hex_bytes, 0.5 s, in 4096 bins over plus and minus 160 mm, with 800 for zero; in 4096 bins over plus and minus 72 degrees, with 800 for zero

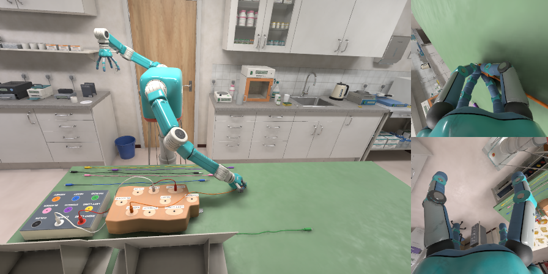R -682 229 1420, 1 100 0, 9 0 -100, 126, tips 0 -73 123, 72 0 123, 0 72 123, -72 0 123. L 257 756 845, 69 66 29, -15 53 -83, 2, tips 0 11 120, 4 0 121, 0 -4 122, -14 0 122. Base. Camera 1625, 2 47 88, 100 -5 0

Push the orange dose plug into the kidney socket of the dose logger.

8008008008008008000008008008008008008008008008008008008008A175A6D6800800800FFF80086488385F8008ED8007A98F079A8008C1800800800
